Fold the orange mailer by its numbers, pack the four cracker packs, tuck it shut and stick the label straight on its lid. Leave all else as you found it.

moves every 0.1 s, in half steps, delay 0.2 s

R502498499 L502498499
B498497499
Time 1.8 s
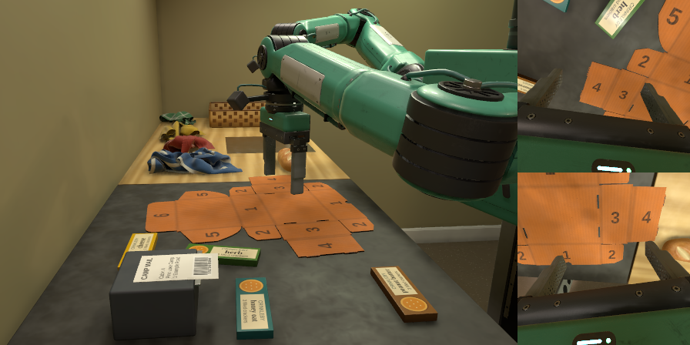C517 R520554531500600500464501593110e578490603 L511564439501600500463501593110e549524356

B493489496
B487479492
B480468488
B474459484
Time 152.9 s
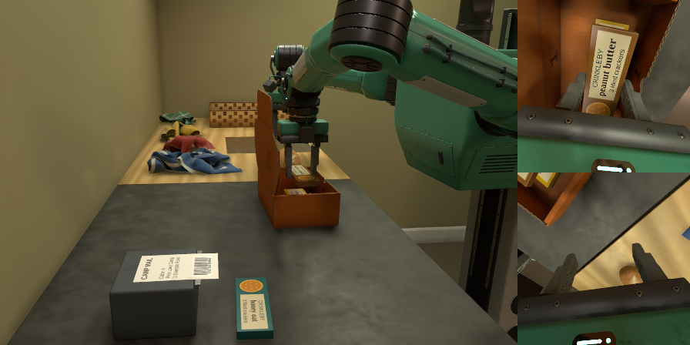C517 R522566548501600500411501546076e534522638 L525580498500600498598500517049e540498411

L502526498
L502512498e498504500
L502504498502500500504
hold
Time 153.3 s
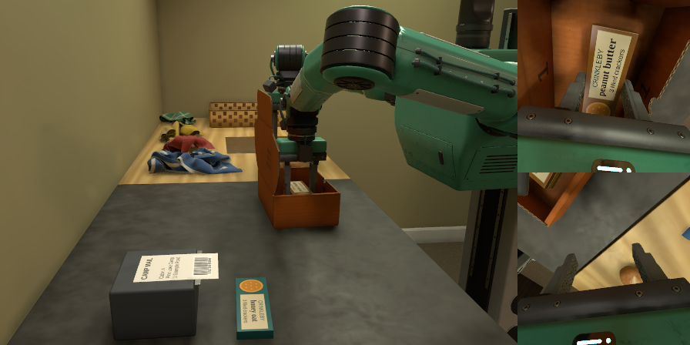C517 R522566547501600500411501546076e534522639 L525589499500600498599500517049e537504413

hold
hold
L502498498500500500513
hold
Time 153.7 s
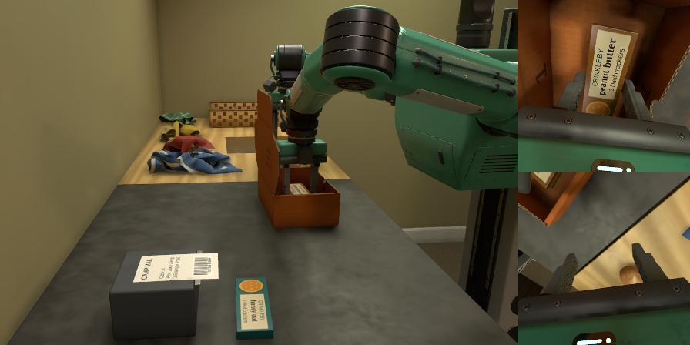C517 R522566547501600500411501546076e534522639 L525590499500600499599500517053e537504413

L502492498
L502458498
L503424494500500502505
L508418475e527456470
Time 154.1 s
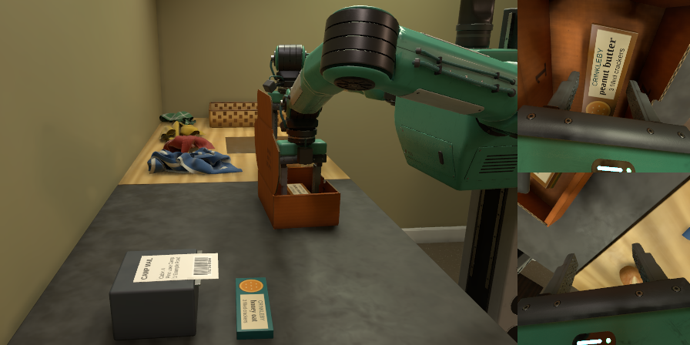C517 R522566547501600500411501546076e534522639 L525590499500600499599500517066e537503413

L515434450e535466449
L521462426e543482428
L524486409500500498504e547500417
L525498403e554504412
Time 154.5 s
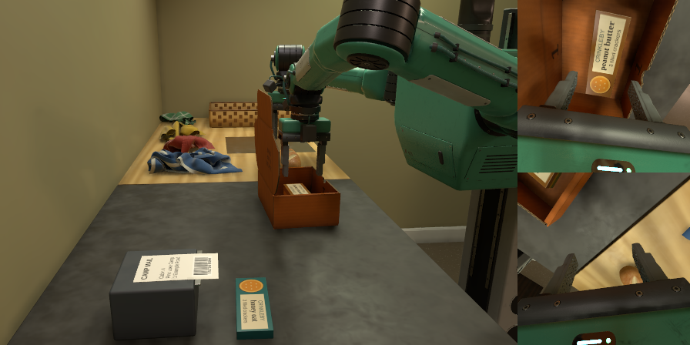C517 R522566547501600500411501546076e534522639 L526575494499600499598501517071e543495406

L524498407
L521498423
L517498434
L513500423
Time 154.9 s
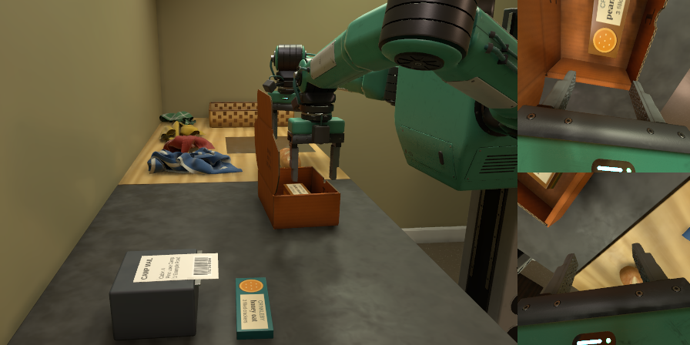C517 R522566547501600500411501546076e534522639 L531573475500600500598500517075e554495388

L512500405498502502500e572518425
L510500392500504502500e584520423
L504500391500504500500e585526429
L490500395498504500500e577528440
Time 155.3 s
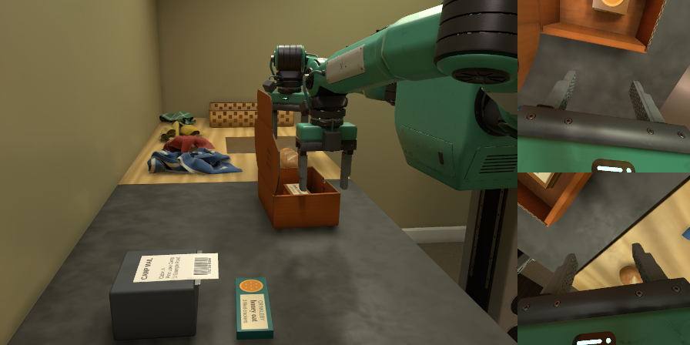C517 R522566547501600500411501546076e534522639 L534573458500600499599501517075e566499374

L473500398498504500500e567526453
L457498405500504500500e550522468
L444496411500504500500e532518479
L438498414e516514489
